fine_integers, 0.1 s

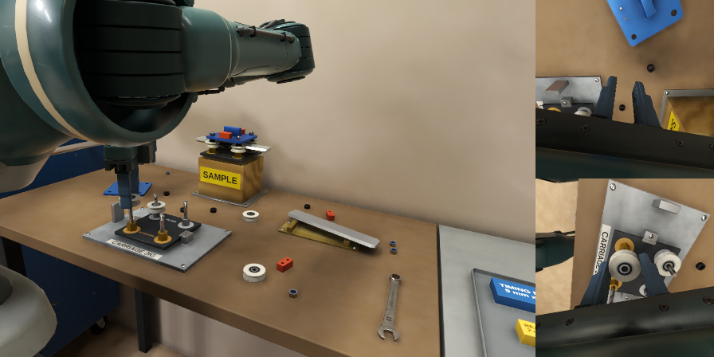R 271 21 93, 0 1 -100, 87 49 0, 39. L 446 141 115, -1 -1 -100, 97 -25 0, 23. Base. Camera -208 -483 365, 87 38 -32, 41 -91 6
27078,2098,9273,-15895,-27022,-102,3893,44631,14085,11488,24846,19206,-127,2254,0,0,0

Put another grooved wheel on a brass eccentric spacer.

27078,2098,8773,-15894,-27022,-99,2896,44624,14099,11483,24826,19200,-157,2254,2,-3,0
